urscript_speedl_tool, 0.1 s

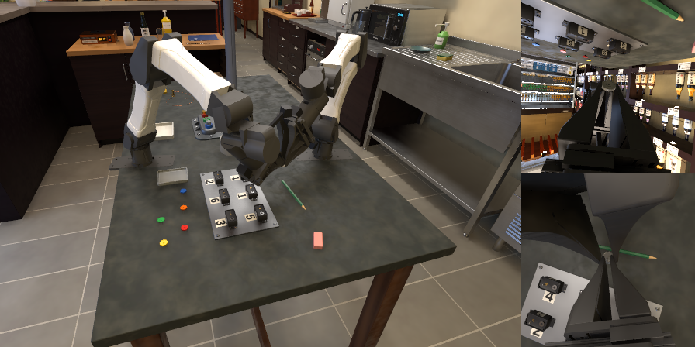R 60 413 661, 48 78 41, 70 -6 -72, 7. L 70 417 671, -57 56 -60, 68 -8 -73, 17. Camera 1375, 1 56 83, 100 -2 0

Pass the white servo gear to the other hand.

speedl(in_tool([0.004, 0.006, -0.012, 0.00, 0.00, 0.00]), a=5) # right
rq_move(229) # right
speedl(in_tool([-0.010, -0.002, 0.002, 0.02, -0.04, 0.01]), a=5) # left
rq_move(213) # left
